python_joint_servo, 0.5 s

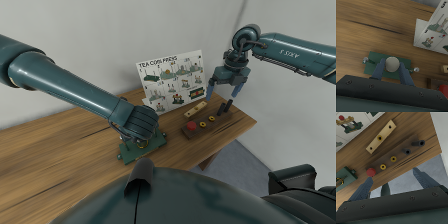R joints 100 62 -90 105 -83 97 -137, 440 -306 204, 0 0 -100, 0 -100 0, 110. L joints 114 9 -117 127 -109 83 138, 379 53 136, 53 19 -82, 33 -94 0, 36. Torso joints 370. Base. Head -11 46. Camera 108 -15 498, 68 -13 -72, -18 -98 0
right.servo_j([1.743, 1.091, -1.570, 1.833, -1.453, 1.698, -2.390])
right.gripper.move(0.110)
left.servo_j([1.990, 0.164, -2.038, 2.213, -1.899, 1.446, 2.409])
left.gripper.move(0.036)
torso.move(0.370)
base.move(0.000, 0.000, 0.000)
head.move(-0.184, 0.805)

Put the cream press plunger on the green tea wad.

left.servo_j([1.965, 0.141, -2.060, 2.209, -1.932, 1.452, 2.439])
left.gripper.move(0.000)
head.move(-0.183, 0.804)
